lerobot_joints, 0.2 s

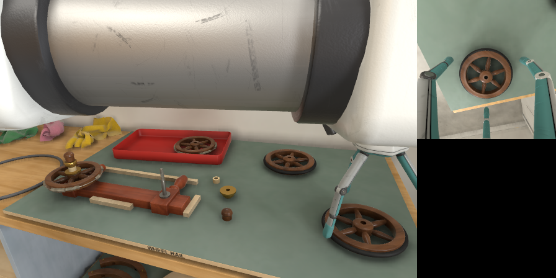R joints 83 86 -90 78 -89 81 -143, 444 -600 55, 0 0 -100, 72 -70 0, 175, tips 0 -96 199, 83 48 200, -83 48 200. Torso joints 376. Base. Camera -73 -492 415, 86 34 -38, 35 -94 -6
{"j1.pos": 82.7, "j2.pos": 85.6, "j3.pos": -90.3, "j4.pos": 78.3, "j5.pos": -88.9, "j6.pos": 80.7, "j7.pos": -143.1, "grip.pos": 100, "thumb_x.pos": 0.0, "thumb_y.pos": -95.8, "thumb_z.pos": 199.4, "index_x.pos": 82.8, "index_y.pos": 48.0, "index_z.pos": 199.7, "middle_x.pos": -83.0, "middle_y.pos": 48.0, "middle_z.pos": 199.9, "t1.pos": 376.1, "forward.pos": 0.0, "left.pos": 0.0, "turn_left.pos": 0.0}

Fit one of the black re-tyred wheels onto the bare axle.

{"j1.pos": 80.8, "j2.pos": 85.2, "j3.pos": -91.2, "j4.pos": 77.7, "j5.pos": -88.4, "j6.pos": 78.0, "j7.pos": -143.4, "grip.pos": 100, "thumb_x.pos": 0.0, "thumb_y.pos": -95.8, "thumb_z.pos": 199.5, "index_x.pos": 82.9, "index_y.pos": 48.0, "index_z.pos": 199.8, "middle_x.pos": -83.0, "middle_y.pos": 47.9, "middle_z.pos": 200.0, "t1.pos": 376.1, "forward.pos": 0.0, "left.pos": 0.0, "turn_left.pos": 0.0}
